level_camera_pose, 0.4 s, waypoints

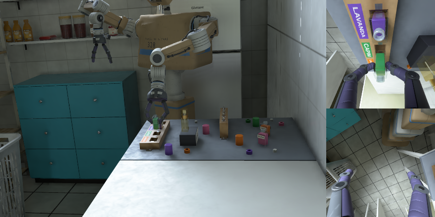R -371 274 2080, 0 100 0, 78 0 -62, 126, tips 0 -74 146, 0 74 147. L -67 494 1559, -10 86 -50, 99 2 -16, 21, tips 0 19 145, 0 -19 145. Base. Camera 581, -2 27 96, 100 7 0
R407569770500600500578500438126t500500500i500500500 L483624640490586450599502484021t500500500i500500500 B500500500

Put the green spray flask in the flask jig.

L483627640490586449599502484006t500472485i500540477
